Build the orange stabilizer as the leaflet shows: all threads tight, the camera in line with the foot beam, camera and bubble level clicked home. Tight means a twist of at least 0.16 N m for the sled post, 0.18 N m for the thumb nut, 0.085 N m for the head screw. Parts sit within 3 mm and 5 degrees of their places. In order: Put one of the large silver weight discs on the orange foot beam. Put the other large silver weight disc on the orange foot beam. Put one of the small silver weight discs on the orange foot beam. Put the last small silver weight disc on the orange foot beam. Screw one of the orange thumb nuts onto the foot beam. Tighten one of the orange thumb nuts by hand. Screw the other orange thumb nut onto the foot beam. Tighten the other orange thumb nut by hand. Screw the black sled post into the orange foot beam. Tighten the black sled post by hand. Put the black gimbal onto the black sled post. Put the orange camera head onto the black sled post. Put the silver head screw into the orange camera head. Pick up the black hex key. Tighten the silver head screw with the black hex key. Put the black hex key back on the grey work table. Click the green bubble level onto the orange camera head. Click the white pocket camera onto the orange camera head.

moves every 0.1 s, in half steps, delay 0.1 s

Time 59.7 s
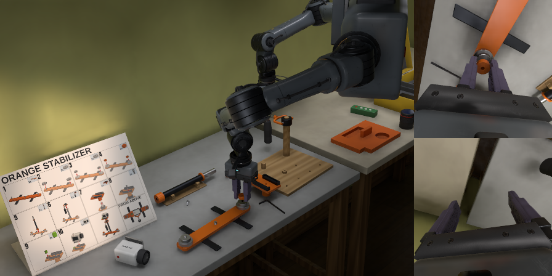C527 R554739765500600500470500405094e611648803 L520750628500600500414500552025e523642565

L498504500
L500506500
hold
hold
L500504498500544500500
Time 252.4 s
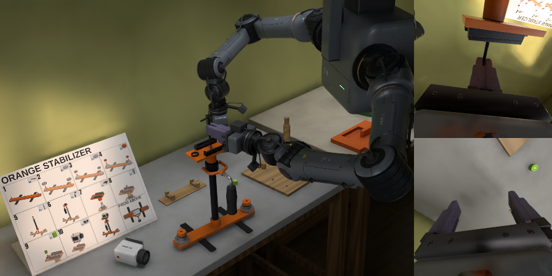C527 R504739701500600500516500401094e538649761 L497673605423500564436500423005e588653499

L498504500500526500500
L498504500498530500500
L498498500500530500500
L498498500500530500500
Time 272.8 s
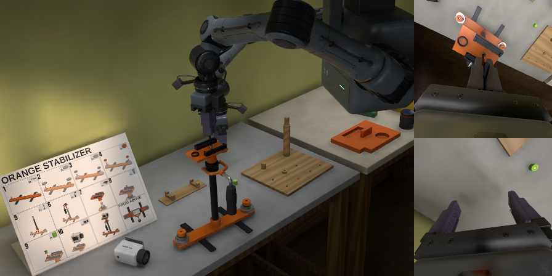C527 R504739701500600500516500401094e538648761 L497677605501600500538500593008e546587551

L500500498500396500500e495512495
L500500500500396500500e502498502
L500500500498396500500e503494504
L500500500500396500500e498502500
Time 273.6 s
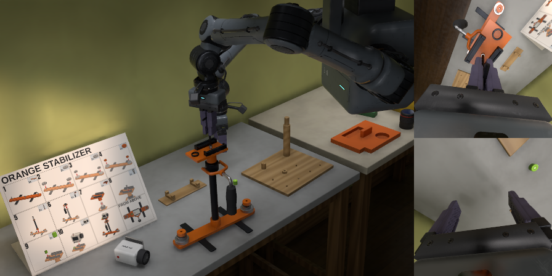C527 R504739701500600500516500401094e538648761 L497677605500600500406500534008e546588551

L500500500500396500500e502498500
L500500500500396500500
L500498500500398500500e500500500
L500500500500404500500e502496502
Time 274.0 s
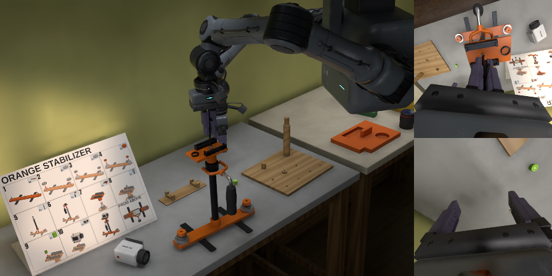C527 R504739701500600500516500401094e538648761 L497677605500600500410500456008e545589551

L500500500500440500500
hold
hold
hold
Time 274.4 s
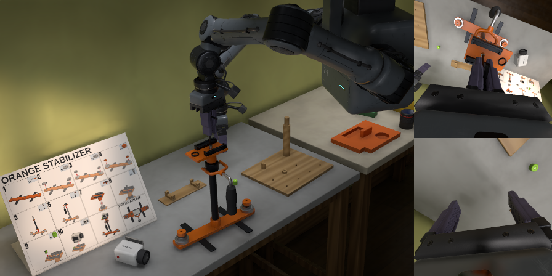C527 R504739701500600500516500401094e538649761 L497677605500600500432500427008e545589551

hold
L500500502
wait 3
L500504500
L500506500500498500500
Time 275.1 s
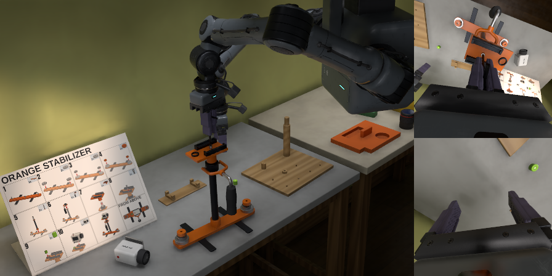C527 R504739701500600500516500401094e538649761 L497677605500600500432500427008e545589551

L500508500
L500508500
hold
hold
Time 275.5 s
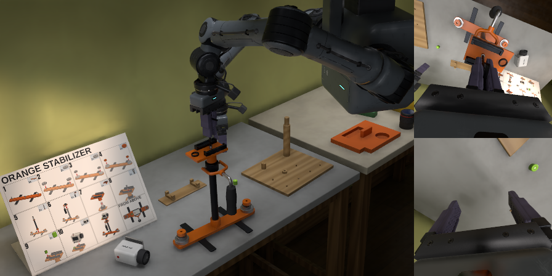C527 R504739701500600500516500401094e538649761 L497679605500600500433500426008e545590551

L502500500500546500500e505486505
L502500500500592500500
L500500500500604500500e510476512
L500500500500606500500
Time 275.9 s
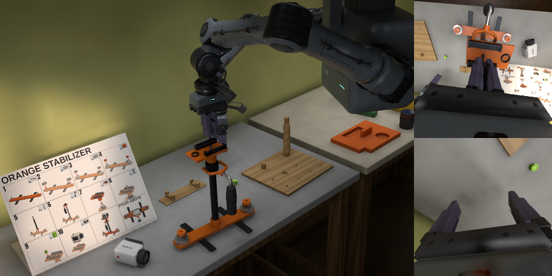C527 R504739701500600500516500401094e538648761 L497679605500600500407500463008e546586552

L500500500500606500500
L500500500500606500500e514476518
L500500500500606500500
L500500500500606500500
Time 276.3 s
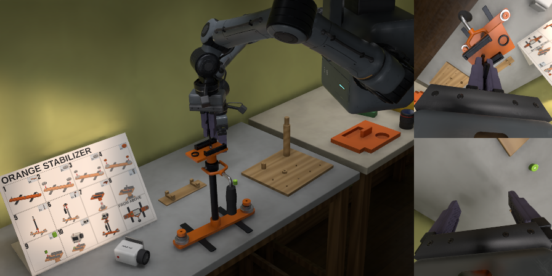C527 R504739701500600500516500401094e538649761 L497679605500600500410500543008e549581556

L500500500500606500500e512476518
L500500500500606502500e508486511
L500500500500606502500e503496504
L500500500500604500500e500500500
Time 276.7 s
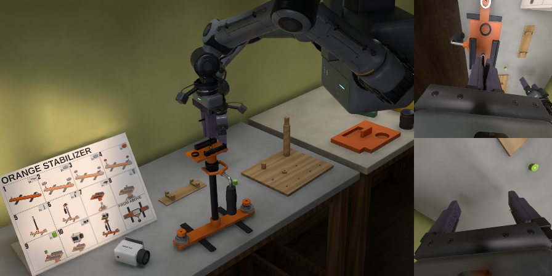C527 R504739701500600500516500401094e538649761 L497679605500600500470500595008e551578558

L500500500500606500500e498502498
L500500500500606500500e500500500
L500500500500606500500e498502498
L500500500500606500500
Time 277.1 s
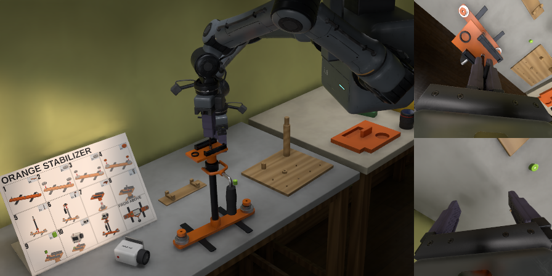C527 R504739701500600500516500401094e538648761 L497679605500600500549500587008e550578558

L500500500500606500500e500498502
L500500500500606500500e500502500
L500500500500606500500e500502500
L500500500500606500500e500502498
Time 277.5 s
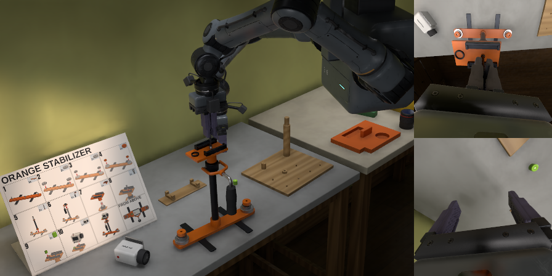C527 R504739701500600500516500401094e538649761 L497679605500600500597500523008e551578559

L500500500500604500500e500500500
L500500500500606500500e498502498
L500500500500606500500
L500500500500602500500
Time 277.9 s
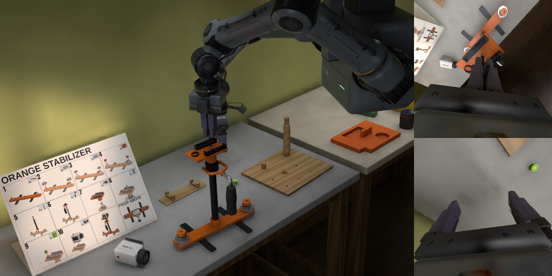C527 R504739701500600500516500401094e538648761 L497679605500600500583500445008e551578559

L500500500500588500500
L500500500500574500500
L500502500500566500500e520472539
L500500500500544500500e523468545
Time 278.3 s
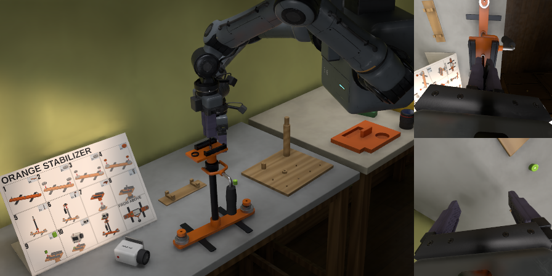C527 R504739701500600500516500401094e538649761 L497679605500600500533500406008e554573564

L500500500500516500500
hold
hold
L500500500500490500500
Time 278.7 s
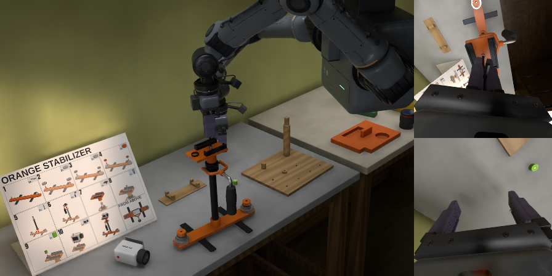C527 R504739701500600500516500401094e538648761 L497679605500600500520500402008e556571567

L500500500500482500500
L500498500500488500500
L500494500500496500500
L500492500
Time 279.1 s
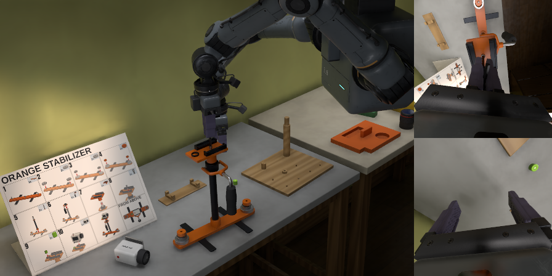C527 R504739701500600500516500401094e538648761 L497679605500600500528500404008e556571566

L500492500500492500500
L500496500500456500500
L498498500500416500500
L498500500500400500500e479530465
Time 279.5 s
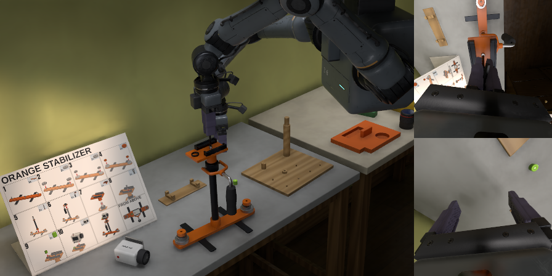C527 R504739701500600500516500401094e538648761 L497678605500600500550500414008e555572564

L500500498500398500500
L500500498500396500500
L500500500500396500500
L500500500500398500500
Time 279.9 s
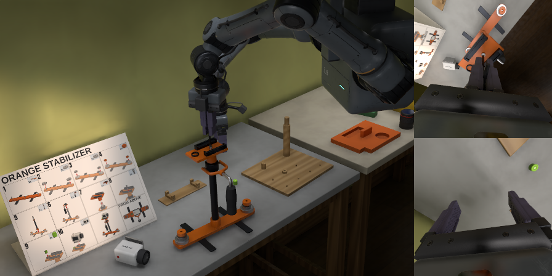C527 R504739701500600500516500401094e538648761 L497677605500600500597500476008e551579557

L500500498500396498500
L500500498500396498500
L500500500500396500500
L502500500498396500500
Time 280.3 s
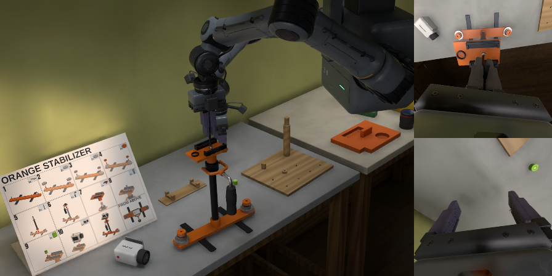C527 R504739701500600500516500401094e538648761 L497677605500600500585499553008e548584553

L502502500498398500500e492514491
L500502500500398500500e497508494
L500500500500396500500
L500498500500396500500
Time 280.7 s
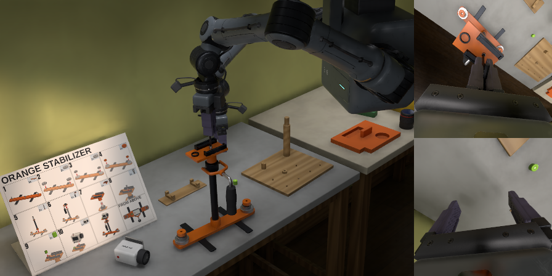C527 R504739701500600500516500401094e538649761 L497678605500600500520500598008e546588551

L500500500500396500500e495512493
L500500500500396500500e502496502
L502500502500396500500e503494504
L502500500500396500500e502496502
